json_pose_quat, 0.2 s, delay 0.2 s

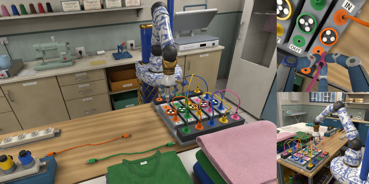R 517 -123 131, -1 -1 -100, 4 -100 1, 9, tips 0 -13 143, 11 7 142, -10 7 142. Base. Camera 1238 -462 612, -85 20 -48, 27 96 -7
{"arm": {"position": [0.517, -0.123, 0.131], "rotation": [0.004, 1.000, 0.019, -0.004], "gripper": 0.009, "thumb": [0.000, -0.013, 0.143], "index": [0.011, 0.007, 0.142], "middle": [-0.010, 0.007, 0.142]}, "base": [0.000, 0.000, 0.000]}

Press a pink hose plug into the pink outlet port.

{"arm": {"position": [0.529, -0.051, 0.133], "rotation": [0.000, 0.969, 0.248, -0.003], "gripper": 0.024, "thumb": [0.000, 0.012, 0.126], "index": [-0.021, -0.012, 0.112], "middle": [0.020, -0.012, 0.113]}}
